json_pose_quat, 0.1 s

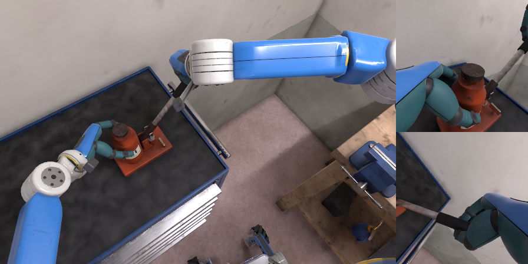R 657 85 209, 4 -22 -97, 99 17 0, 0, tips 15 40 120, 21 49 122, 4 46 121. L 625 282 108, -6 -74 -67, -100 9 -1, 54, tips 17 -7 125, 22 -76 125, 4 -77 125. Camera 292 263 748, 39 -23 -89, -43 -90 5
{"right": {"position": [0.657, 0.085, 0.209], "rotation": [0.086, 0.640, 0.760, -0.073], "gripper": 0.000, "thumb": [0.015, 0.040, 0.120], "index": [0.021, 0.049, 0.122], "middle": [0.004, 0.046, 0.121]}, "left": {"position": [0.625, 0.282, 0.108], "rotation": [0.298, 0.616, -0.675, 0.276], "gripper": 0.054, "thumb": [0.017, -0.007, 0.125], "index": [0.022, -0.076, 0.125], "middle": [0.004, -0.077, 0.125]}}

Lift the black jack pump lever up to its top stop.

{"right": {"position": [0.656, 0.097, 0.218], "rotation": [0.104, 0.638, 0.758, -0.089], "thumb": [0.016, 0.054, 0.115], "index": [0.020, 0.037, 0.118], "middle": [0.005, 0.044, 0.121]}, "left": {"position": [0.625, 0.281, 0.099], "rotation": [0.300, 0.618, -0.673, 0.274], "gripper": 0.040, "thumb": [0.015, -0.040, 0.120], "index": [0.020, -0.057, 0.121], "middle": [0.004, -0.067, 0.122]}}
